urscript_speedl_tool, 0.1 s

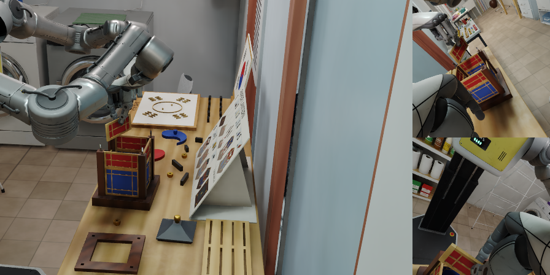R -220 586 1396, -4 100 2, -86 -4 51, 0, tips 17 42 134, 18 59 135, 7 48 69, -11 45 60. L -224 640 1672, 0 100 0, -9 0 100, 17, tips 15 -27 134, 16 -75 136, 7 -46 80, -11 -44 71. Base. Camera 842, 2 41 91, 100 -4 0

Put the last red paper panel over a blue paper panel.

speedl(in_tool([-0.024, 0.129, 0.000, -0.07, 0.09, -1.06]), a=5) # right
rq_move(255) # right
set_thumb([0.000, 0.000, 0.000]) # right
set_index([0.000, 0.000, 0.000]) # right
set_middle([0.000, 0.000, 0.000]) # right
set_ring([0.000, 0.000, 0.000]) # right
speedl(in_tool([0.000, 0.000, 0.000, 0.00, 0.00, 0.00]), a=5) # left
rq_move(213) # left
set_thumb([0.000, 0.000, 0.000]) # left
set_index([0.000, 0.000, 0.000]) # left
set_middle([0.000, 0.000, 0.000]) # left
set_ring([0.000, 0.000, 0.000]) # left
set_base([0.000, 0.000, 0.00])
